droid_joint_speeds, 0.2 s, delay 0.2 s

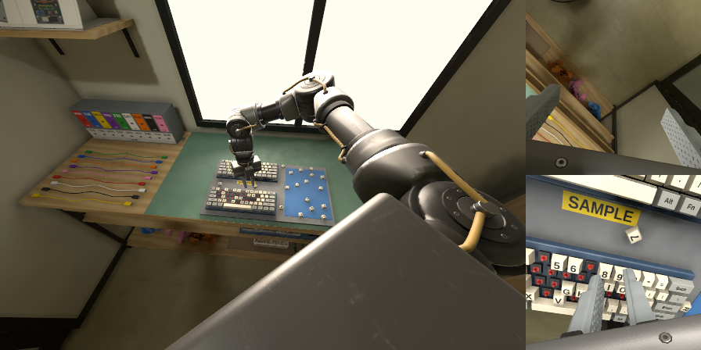R joints 89 26 -113 85 -69 9 -20, 528 -235 858, -14 3 -99, -19 -98 0, 22. L joints -19 137 22 110 -69 39 134, 432 450 1195, 0 0 -100, 0 100 0, 110. Torso joints 765. Head -33 50. Camera 116 -41 1456, 54 -35 -77, -54 -84 0

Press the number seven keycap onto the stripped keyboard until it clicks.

[-0.12, -0.04, -0.07, -0.19, 0.10, -0.01, -0.27, 0.80, -0.01, 0.00, 0.00, 0.00, 0.00, 0.00, 0.01, 0.00, 0.000, 0.00, 0.00]
